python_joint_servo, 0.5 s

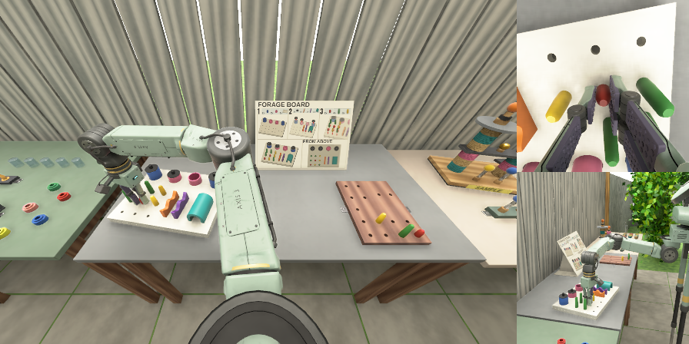R joints -4 101 -94 80 -78 87 -76, 647 419 50, 0 0 -100, 34 94 0, 15. Torso joints 617. Base. Head 0 42. Camera 239 0 553, 74 0 -67, 0 -100 0
arm.servo_j([-0.078, 1.769, -1.648, 1.404, -1.364, 1.524, -1.324])
arm.gripper.move(0.015)
torso.move(0.617)
base.move(0.000, 0.000, 0.000)
head.move(0.000, 0.741)

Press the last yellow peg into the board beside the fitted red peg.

arm.servo_j([-0.079, 1.769, -1.647, 1.397, -1.359, 1.530, -1.330])
arm.gripper.move(0.029)
head.move(0.002, 0.741)
